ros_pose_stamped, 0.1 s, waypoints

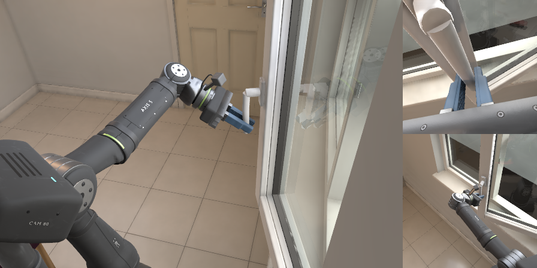R 360 -247 1322, 0 -87 -50, -100 0 0, 17. Camera -345 -362 1854, 74 26 -62, 29 -96 -6
pose: {position: {x: 0.3597, y: -0.2470, z: 1.3217}, orientation: {x: 0.613, y: -0.612, z: 0.354, w: 0.353}}
gripper: {position: 0.0168}

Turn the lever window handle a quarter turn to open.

pose: {position: {x: 0.3262, y: -0.2570, z: 1.3267}, orientation: {x: 0.636, y: -0.548, z: 0.301, w: 0.453}}
gripper: {position: 0.0004}
